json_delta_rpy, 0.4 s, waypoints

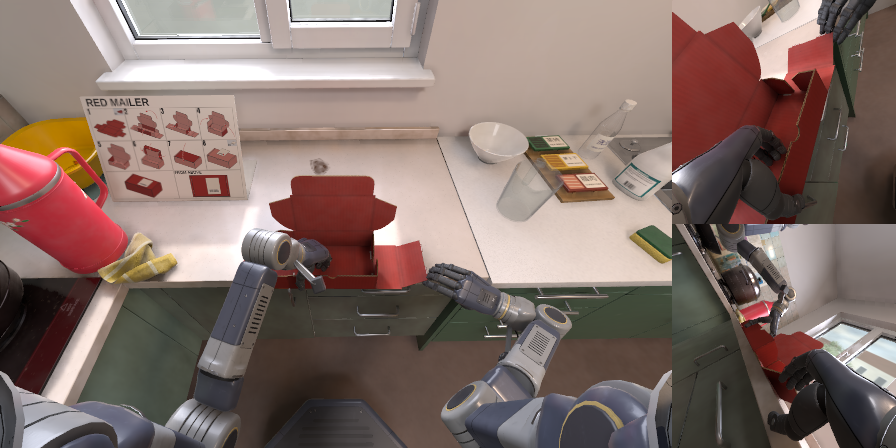R 423 -247 810, 60 57 -56, 1 69 72, 41, tips 15 17 124, 21 75 125, 4 71 124, -12 77 122, -27 79 109. L 444 57 822, -6 11 -99, -75 65 12, 60, tips 17 -8 125, 19 -85 125, 4 -81 125, -12 -79 121, -27 -80 109. Base. Head 0 52. Camera 104 -3 1467, 62 0 -79, 0 -100 0

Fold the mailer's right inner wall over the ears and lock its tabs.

{"right": {"position": {"x": 14.1, "y": 31.9, "z": 44.6}, "rotation": {"roll": -0.8, "pitch": 10.7, "yaw": 9.9}, "grip": 0.50, "thumb": {"thumb_x": 0.1, "thumb_y": -0.2, "thumb_z": 0.0}, "index": {"index_x": -0.2, "index_y": 1.5, "index_z": 0.1}, "middle": {"middle_x": 1.0, "middle_y": 10.6, "middle_z": 3.0}, "ring": {"ring_x": 0.0, "ring_y": -0.1, "ring_z": 0.0}, "little": {"little_x": 0.1, "little_y": -0.5, "little_z": 0.0}}, "left": {"position": {"x": -4.0, "y": 1.9, "z": -12.0}, "rotation": {"roll": 1.3, "pitch": 2.1, "yaw": -0.3}, "grip": 0.48, "thumb": {"thumb_x": -2.0, "thumb_y": -3.5, "thumb_z": 0.0}, "index": {"index_x": 2.1, "index_y": 2.1, "index_z": 1.1}, "middle": {"middle_x": 0.0, "middle_y": -1.4, "middle_z": 0.0}, "ring": {"ring_x": -0.1, "ring_y": -0.5, "ring_z": -0.1}, "little": {"little_x": 0.1, "little_y": -0.6, "little_z": 0.0}}, "base": {"forward": 0.1, "left": 0.2, "turn_left": 0.0}}
